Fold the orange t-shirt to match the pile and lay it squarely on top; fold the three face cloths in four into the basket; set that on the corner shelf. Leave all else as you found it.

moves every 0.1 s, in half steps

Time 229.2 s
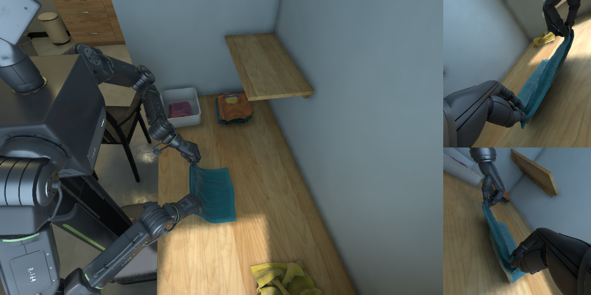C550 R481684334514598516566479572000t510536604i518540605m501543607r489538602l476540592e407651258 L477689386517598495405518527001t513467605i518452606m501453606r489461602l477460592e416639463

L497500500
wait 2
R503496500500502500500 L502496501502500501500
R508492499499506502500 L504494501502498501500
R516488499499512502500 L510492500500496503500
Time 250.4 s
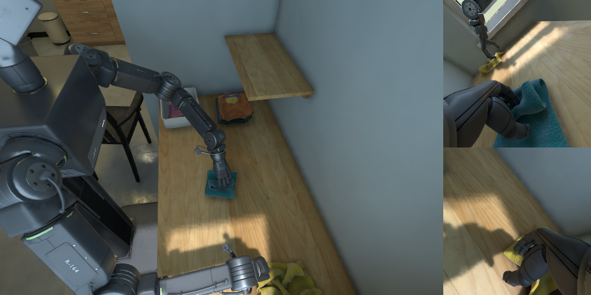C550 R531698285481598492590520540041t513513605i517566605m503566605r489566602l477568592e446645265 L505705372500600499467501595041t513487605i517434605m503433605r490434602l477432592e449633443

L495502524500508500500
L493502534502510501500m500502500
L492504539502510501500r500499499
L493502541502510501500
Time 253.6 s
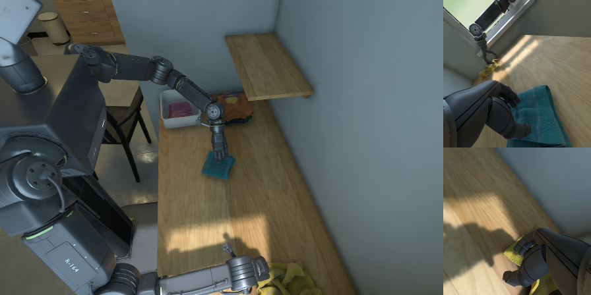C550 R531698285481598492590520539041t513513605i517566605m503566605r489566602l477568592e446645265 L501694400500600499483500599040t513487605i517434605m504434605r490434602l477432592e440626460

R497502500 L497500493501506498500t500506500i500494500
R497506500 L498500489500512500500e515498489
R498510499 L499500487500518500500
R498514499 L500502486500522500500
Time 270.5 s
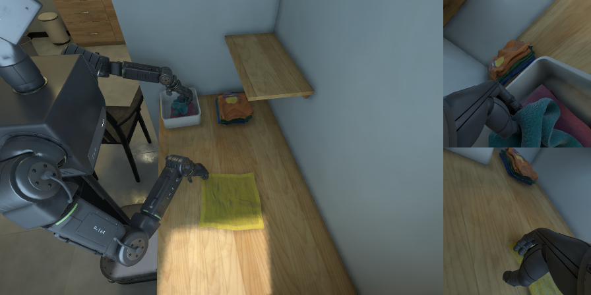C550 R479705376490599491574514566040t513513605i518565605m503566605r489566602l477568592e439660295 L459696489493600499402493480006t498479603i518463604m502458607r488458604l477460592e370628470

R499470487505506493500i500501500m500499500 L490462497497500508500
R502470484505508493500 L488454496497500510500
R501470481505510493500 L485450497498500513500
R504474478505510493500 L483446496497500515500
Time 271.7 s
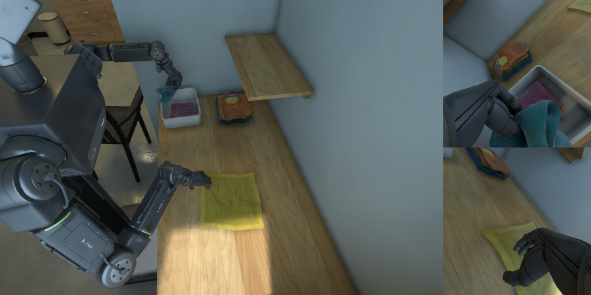C550 R484696361498600498588503547040t513513605i518566605m503565605r489566602l477568592e434659282 L444668487471596494407470480006t498480603i517464603m502459607r488459603l477461592e363616472

R514494449501516496500 L445472490498500513500
R516496447502516497500 L439486489497500515500
R516494447503516495500 L435496488497500515500e464496479
R516496447501516496500 L429502486497500515500e459494475
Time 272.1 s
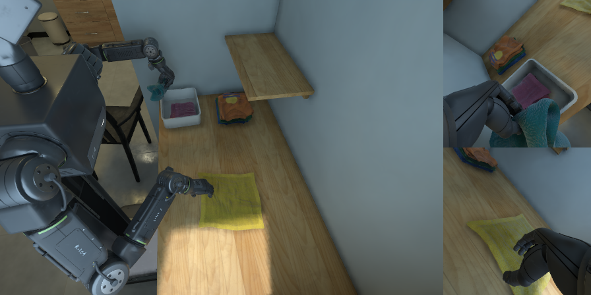C550 R486695352500600500592500539040t513513605i518566605m503565605r490566602l477568592e431658276 L433665486464593492409463481006t498481603i517464603m502459606r489459603l477461592e357616469

R514496449501516496500 L428506488498500513500e458494473
R513498450501518496500 L437510489496500512500
R513498455502518497500e490490473 L450518491497500510500
R513500458502516497500 L463538493499500509500t517458483
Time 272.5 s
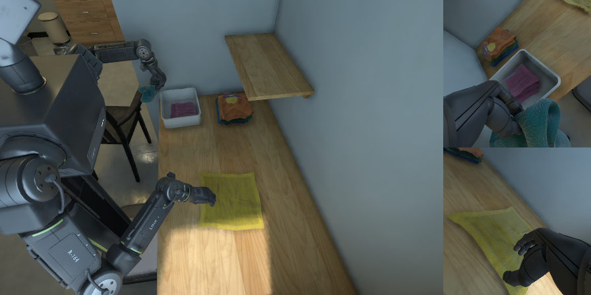C550 R489695344502600500596498529040t513513605i518566605m503565605r490566602l477568592e429657272 L423668484458590491412457482006t498481603i517465603m502459606r489459603l477461592e350616464

R514500460501516498500 L475556494
R512504462500518500500 L491562496
R511508464500518500500 L506558499502500497500
R510512465499518502500 L528548503503500492500
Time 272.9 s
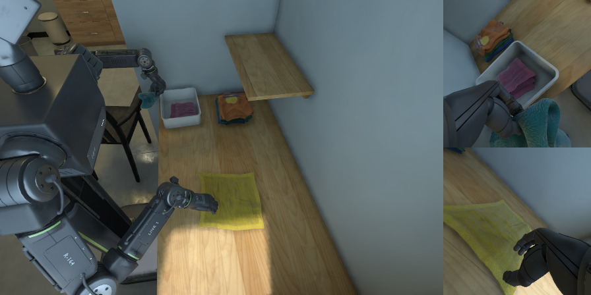C550 R491696338503600501598497519040t513513605i518566605m503565605r489566602l477568592e427656269 L422678484457590491412456482006t498481603i517465603m502459606r489459603l477461592e349618463

R509516467499516502500 L543540506503500490500
R509518470499516502500 L549532508504500488500
R509520474499514502500 L547528507503500485500
R507518476500514503500 L541522505503500485500
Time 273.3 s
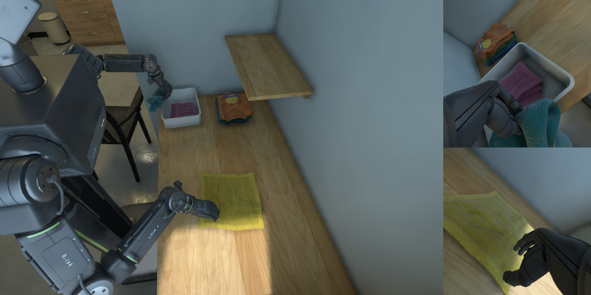C550 R493699333501600500599499510040t513513605i518566605m503565605r489566602l477568592e425656268 L429684485463593492409462481006t498481603i517465603m502459606r489459603l477461592e354621464

R505516479502512501500 L536518504503500485500
R504514483500510500500 L529514504504500488500
R502512487500508500500 L525512503503498490500
R503510490499506502500 L520510502503498492500
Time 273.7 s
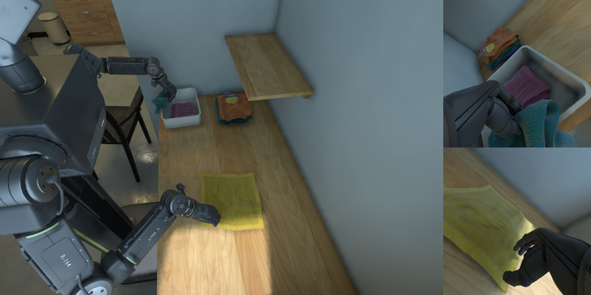C550 R494701330501600500600499503040t513513605i518566605m503565605r490566602l477568592e424656268 L436688487470595494407470481006t498480603i517464603m502459607r488459603l477460592e357624465

R501508491499506502500 L516506502502500494500
R502504494 L510502500501500496500
hold
hold
L498498499501500498500
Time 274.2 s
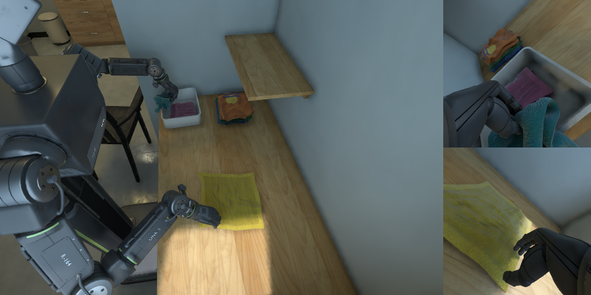C550 R494702330500600499600500501040t513513605i518566605m503565605r490566602l477568592e424656269 L438688487473596494406472480006t498480603i517464603m502459607r488459603l477460592e358625465

hold
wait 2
R498500496
R499500494
hold
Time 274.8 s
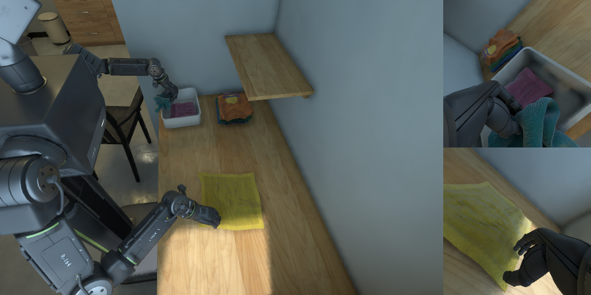C550 R494702329500600500600500501040t513513605i518566605m503565605r490566602l477568592e424656269 L438688487473596494406472480006t498480603i517464603m502459607r488459603l477460592e358625465

hold
hold
L501492498
L504482498
L507472497
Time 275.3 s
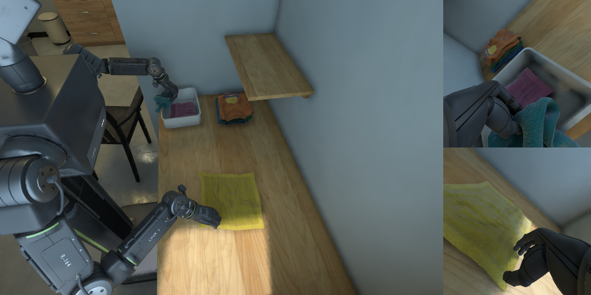C550 R494702329500600499600500501040t513513605i518566605m503565605r489566602l477568592e424656269 L438687487473596494406472480006t498480603i517464603m502459607r488459603l477460592e358625465

L510464497501500498500
L512458497
L513452495500500497500
L515448493500500497500e503484512
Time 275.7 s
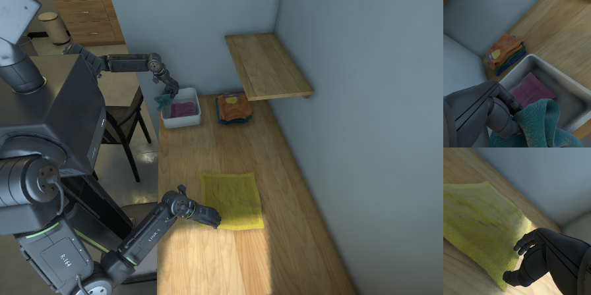C550 R494702329500600499600500501040t513513605i518566605m503565605r490566602l477568592e424656269 L440681487474596495406473480006t498480603i517464603m502459607r488459603l477461592e358623466

L519446491501500496500
L523448489
L528454485501500496500
L531466481502500494500
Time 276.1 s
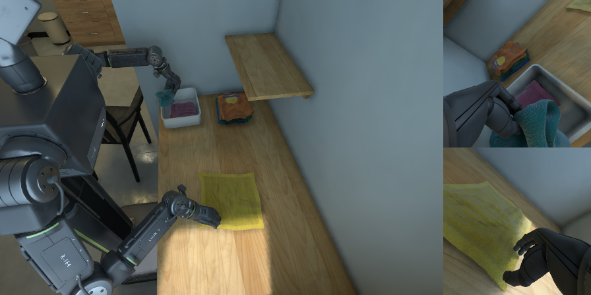C550 R494702329500600499600500501040t513513605i518566605m503565605r489566602l477568592e424656269 L444672485476597495405475480006t498480603i517464603m502459607r488459603l477460592e360621469

L534476473501500491500
L541482460501500491500m503513492
L547484448503502490500
L551486436503502490500
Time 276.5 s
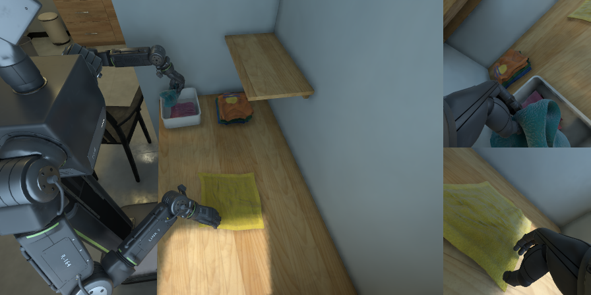C550 R494702329500600499600500501040t513513605i518566605m503565605r490566602l477568592e424656269 L451668479480598496404480481006t498480603i517464603m502458607r488458604l477460592e363621470

L552488427501502488500
L553490420501502488500
L553490415501502488500
L550492413502502487500
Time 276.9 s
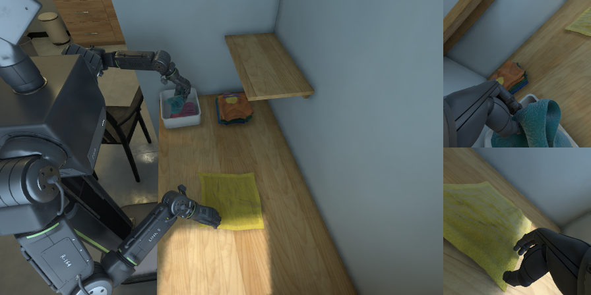C550 R494702329500600499600500501040t513513605i518566605m503565605r489566602l477568592e424656269 L461667466486599498403486482006t498479603i517463604m502458607r488458604l477460592e370622473

L547494413502502487500
L541496416501502488500
L535498417501502491500
L532502414500502493500e556518504
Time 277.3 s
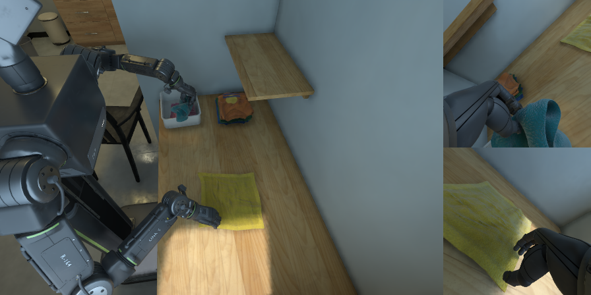C550 R494702329500600499600500501040t513513605i518566605m503565605r490566602l477568592e424656269 L469666451492600499402492483006t499479603i518463604m502458607r488458604l477460592e379623475

L531508412500500493500e563520501
L529514408e567528496
R498500499 L528520407499500494500e567540486
L526524408499500494500e565546478
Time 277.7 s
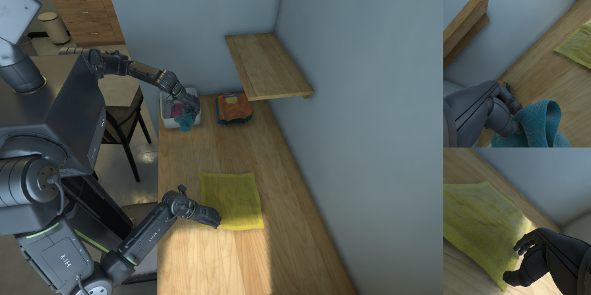C550 R494702329500600499600500501040t513513605i518566605m503565605r490566602l477568592e424656269 L474669436495600500402495483006t499479603i518463604m502458607r488458604l477460592e391628474

L525528410499500494500e563548471
L525532417499500494500e552554461
L524534426499500494500
L521538439501502496500
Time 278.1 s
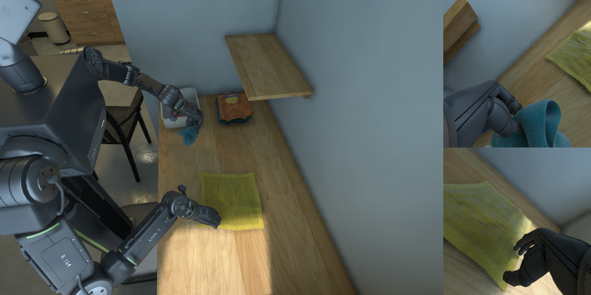C550 R494702329500600499600500501040t513513605i518566605m503565605r489566602l477568592e424656269 L479675421498600500402498482006t499479603i518463604m502458607r488458604l477460592e400638468

L521544451501502496500
L522558462
L524570470500500497500
L525576486
